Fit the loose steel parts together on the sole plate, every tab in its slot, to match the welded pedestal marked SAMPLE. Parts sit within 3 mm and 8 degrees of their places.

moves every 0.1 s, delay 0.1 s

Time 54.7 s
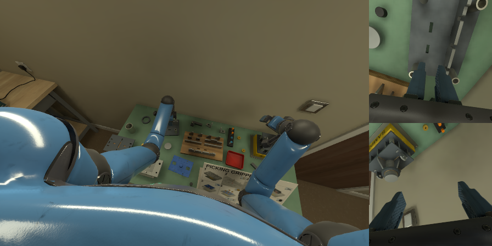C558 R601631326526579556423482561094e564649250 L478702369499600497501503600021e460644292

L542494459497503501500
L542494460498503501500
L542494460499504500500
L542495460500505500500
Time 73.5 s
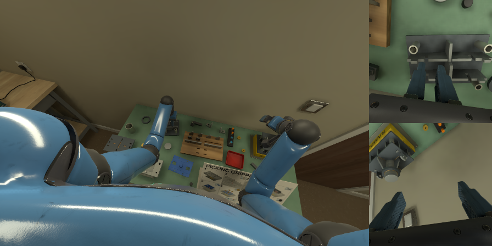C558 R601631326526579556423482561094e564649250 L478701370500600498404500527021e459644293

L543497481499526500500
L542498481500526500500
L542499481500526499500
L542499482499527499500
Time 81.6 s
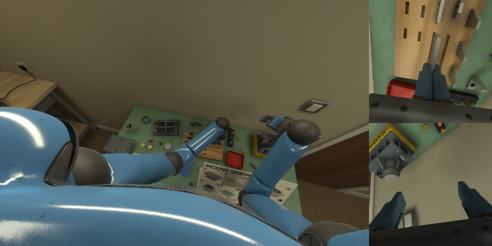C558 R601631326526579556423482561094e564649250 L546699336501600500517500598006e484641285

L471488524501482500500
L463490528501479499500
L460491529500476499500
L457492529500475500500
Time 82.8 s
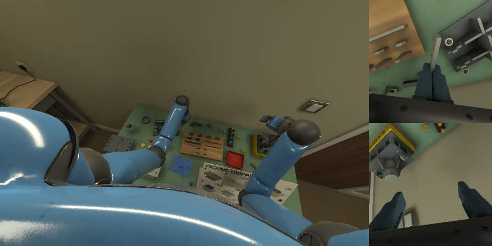C558 R601631326526579556423482561094e564649250 L493693368500600502423499564006e465643292

L450501514499475500500
L450502513500475500500
L450502511500476501500
L451504508499477501500
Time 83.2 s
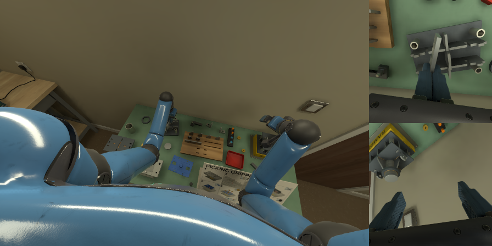C558 R601631326526579556423482561094e564649250 L468694374500600501403500525006e456643295

L454506506499479501500
L463510503500483500500
L474514502500488500500
L487516500500494501500
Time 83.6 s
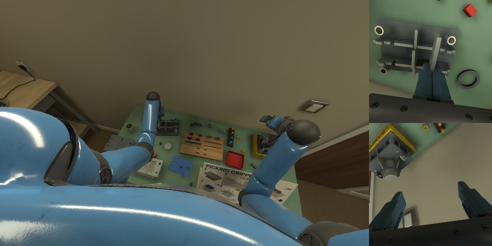C558 R601631326526579556423482561094e565649250 L453698376500600500400500501006e451643297

L497514500
L501508500
hold
hold
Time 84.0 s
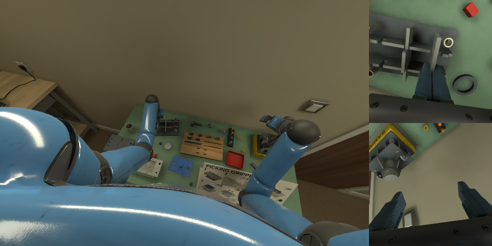C558 R601631326526579556423482561094e564649250 L451703377499600500400499498006e450643297

hold
L500505500
L500511500
L500514500
L500515500
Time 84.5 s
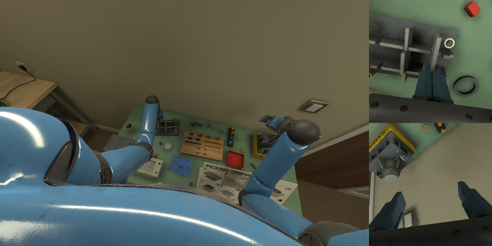C558 R601631326526579556423482561094e564649250 L451706377499600500400499498006e450643297

L500515500
L500514500
L500512500
L500510499
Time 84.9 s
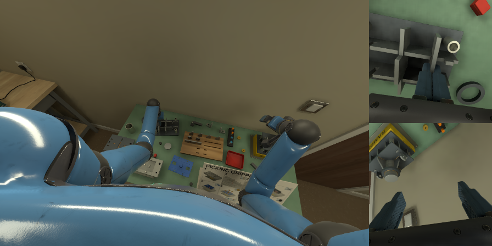C558 R601631326526579556423482561094e564649250 L451713377499600500400499498006e450642298

L501506499
hold
hold
L500500499
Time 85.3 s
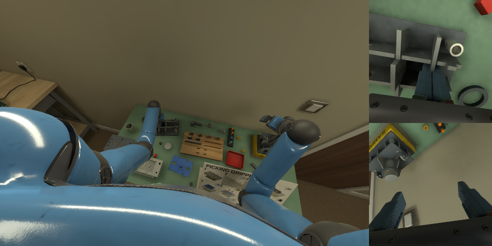C558 R601631326526579556423482561094e564649250 L451716377499600500400499498006e450642299

L500501499500500499512
hold
L500501499500500500500
hold
hold
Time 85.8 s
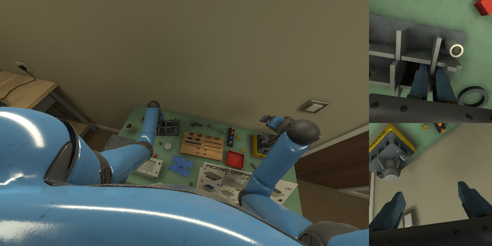C558 R601631326526579556423482561094e564649250 L451716377500600500400500498018e450642299

hold
L500490500
L501480500500501500503
L506473498500504500500
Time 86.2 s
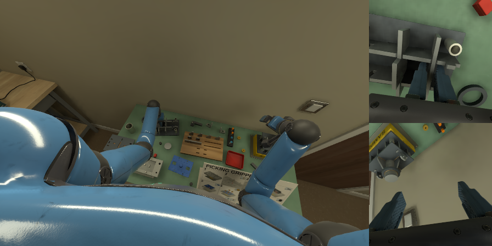C558 R601631326526579556423482561094e564649250 L451712377500600500400500499018e450642297

L513472494499509500500
L525477489499518500500
L535484484499525500500
L539489481498528500500
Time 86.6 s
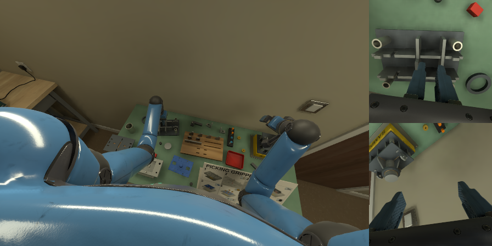C558 R601631326526579556423482561094e564649250 L461702372499600499403500524021e454644293

L539493480498530500500
L538495480499531499500
L537497478499531499500
L537498478499531499500
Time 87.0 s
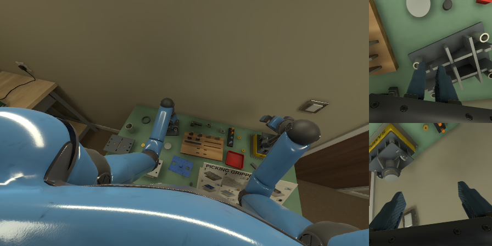C558 R601631326526579556423482561094e564649250 L478700363499600498424501565021e458646287

L536499477499531499500
L536499477499531499500
L536500478500531499500
L535500478500531499500
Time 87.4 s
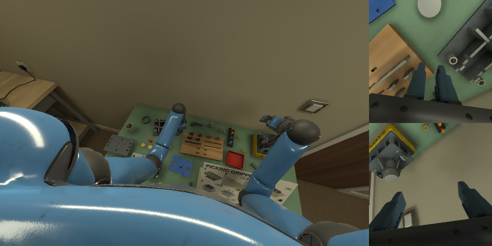C558 R601631326526579556423482561094e564649250 L492699354499600498457502590021e461647284

L534500478500531499500
L533499480501529499500
L529499482501526498500
L523499486500520498500
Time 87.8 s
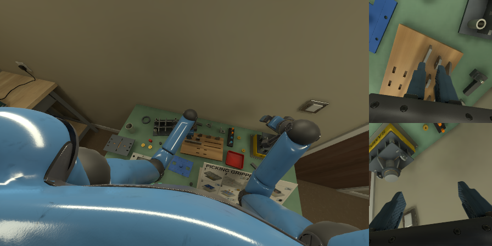C558 R601631326526579556423482561094e564649250 L507699345499600499502501600021e464648279

L518500491500514499500
L511503495501508500500
L504506498500503500500
L500505500
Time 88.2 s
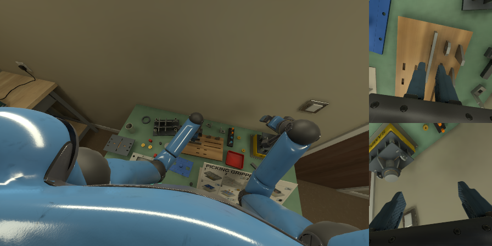C558 R601631326526579556423482561094e564649250 L514701342500600500521500598021e466648278

L500502500500500499500
L500500500
hold
L500501500
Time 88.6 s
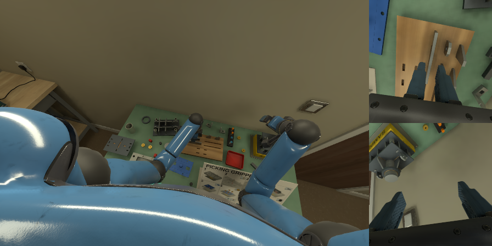C558 R601631326526579556423482561094e564649250 L514701342500600500521500598021e466648278

L500509500
L500517500
L499524500
L499527500
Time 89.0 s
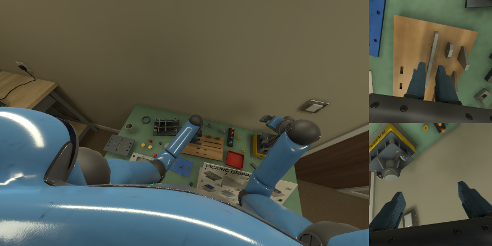C558 R601631326526579556423482561094e564649250 L514708342500600500521500598021e466648278

L500523499
L500515500
L500507500
L500502500
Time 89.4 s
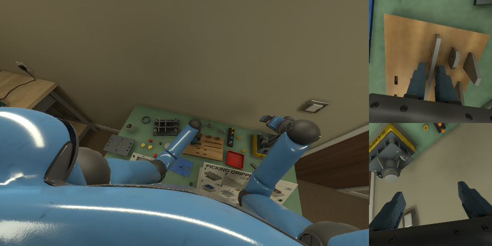C558 R601631326526579556423482561094e564649250 L514715342500600500521500598021e466648278

hold
L500500500500500500479
hold
hold
hold
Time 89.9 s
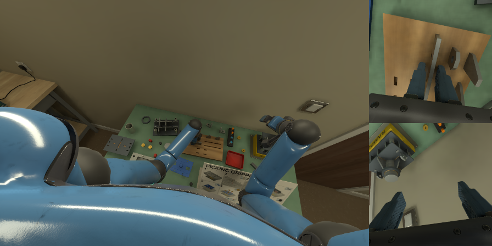C558 R601631326526579556423482561094e564649250 L514716342500600500521500598009e466648278

hold
hold
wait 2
L500489499
L500478499
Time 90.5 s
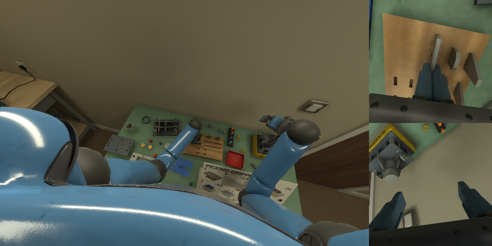C558 R601631326526579556423482561094e564649250 L514714342500600500521500598006e466648278

L500469500
L500466500
L498472502500498500500
L496481504500493500500
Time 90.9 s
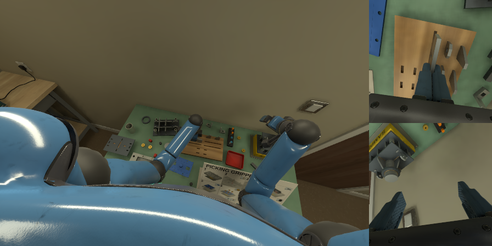C558 R601631326526579556423482561094e564649250 L513701342501600500520500598006e466648278

L490487511500485500500
L484488518500476500500
L479489523500469500500
L476491526501464500500
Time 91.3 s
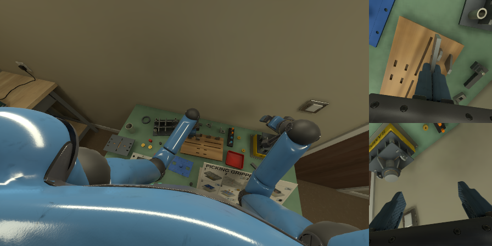C558 R601631326526579556423482561094e564649250 L508697348501600500492500600006e465648280

L473493527501462500500
L473495527500462500500
L473497526500463500500
L472499525500463500500
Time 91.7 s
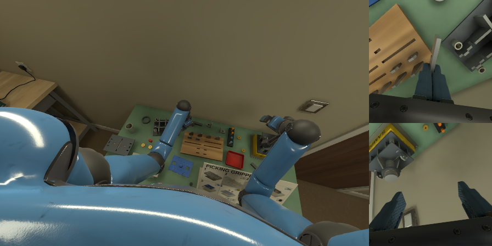C558 R601631326526579556423482561094e564649250 L497694360501600500439500579006e464646286

L471501525500462500500
L471503525500463500500
L472505523500465500500
L474506520500467501500
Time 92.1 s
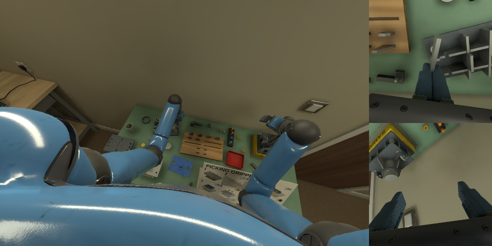C558 R601631326526579556423482561094e564649250 L483696372500600500404500528006e461643295

L480507516500474501500
L486509511500482500500
L493512505500490500500
L498513501
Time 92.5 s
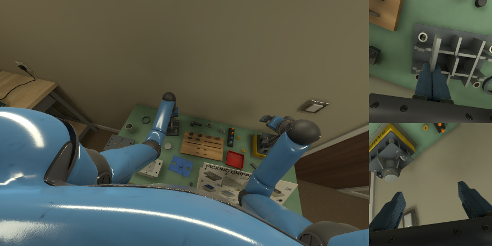C558 R601631326526579556423482561094e564649250 L476701377500600500400500498006e459641299

L500507499
L500501499
hold
hold
L500506500
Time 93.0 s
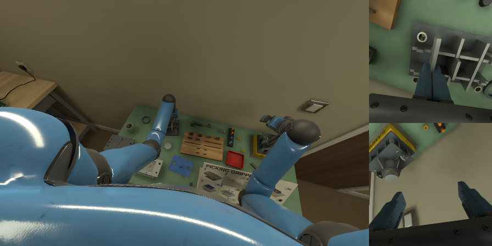C558 R601631326526579556423482561094e564649250 L476703377500600500400500498006e459641299

L500512500
L500514500
L500515500
L500516499
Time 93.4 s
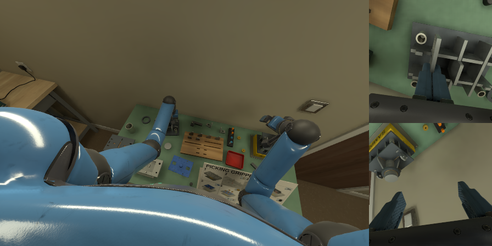C558 R601631326526579556423482561094e564649250 L476708377500600500400500498006e459641300

L500515499
L500513499
L500511500
L499506500
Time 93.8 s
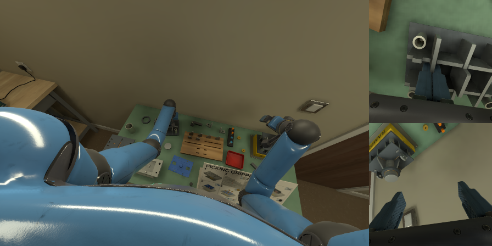C558 R601631326526579556423482561094e564649250 L476716377500600500400500498006e460640301

hold
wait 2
L500501499500500500512
hold
hold
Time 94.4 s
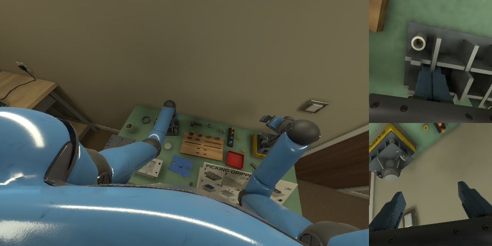C558 R601631326526579556423482561094e564649250 L476716377500600500400500498006e459640301

hold
hold
L500500500
hold
hold
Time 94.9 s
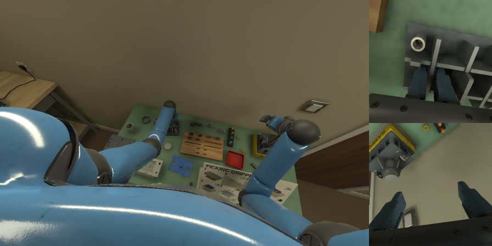C558 R601631326526579556423482561094e564649250 L476717377500600500400500498018e459640301

L500490500
L499480499500500500482
L495474495500502500500
L489472489500505500500
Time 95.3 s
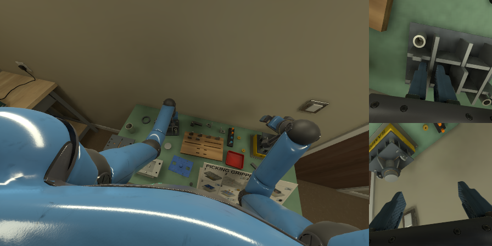C558 R601631326526579556423482561094e564649250 L475711377500600500400500498018e459640300

L482475477499511500500
L477482465499518500500
L478490459500522500500
L481496458500524500500
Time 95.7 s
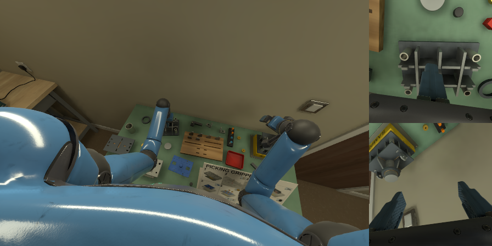C558 R601631326526579556423482561094e564649250 L467701365500600500402500518000e455646289

L484501463500521500500
L486504470500516500500
L488504478499510501500
L491503486499505501500
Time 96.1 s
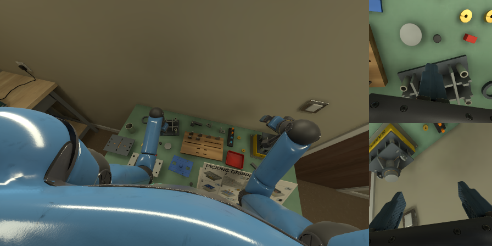C558 R601631326526579556423482561094e564649250 L460702351500600501411500545000e452651273

L496502493500502500500
L499501498500501500500
hold
hold
